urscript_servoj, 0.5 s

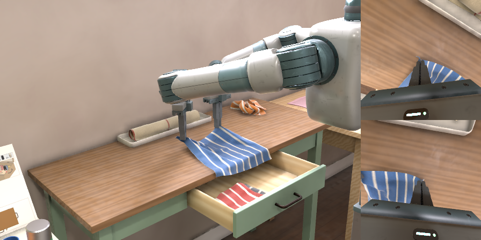R joints 85 14 -110 64 96 -69 50, 723 -93 924, -1 0 -100, -1 -100 0, 3. L joints 74 17 -87 65 77 -81 82, 726 111 924, 0 0 -100, 56 -83 0, 2. Torso joints 839. Base. Camera -589 1182 1622, 73 -59 -34, -64 -77 -4
servoj([1.4848, 0.2412, -1.9257, 1.1113, 1.6677, -1.1993, 0.8778]) # right
rq_move(249) # right
servoj([1.2972, 0.3048, -1.5248, 1.1293, 1.3508, -1.4219, 1.4327]) # left
rq_move(250) # left
set_torso([0.839])
set_base([0.000, 0.000, 0.0000])

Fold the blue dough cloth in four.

servoj([1.3868, 0.0899, -1.9047, 0.6926, 1.7219, -1.2024, 0.6174]) # right
rq_move(245) # right
servoj([1.2672, 0.1433, -1.5076, 0.7248, 1.3510, -1.3495, 1.1938]) # left
rq_move(253) # left
set_torso([0.840])
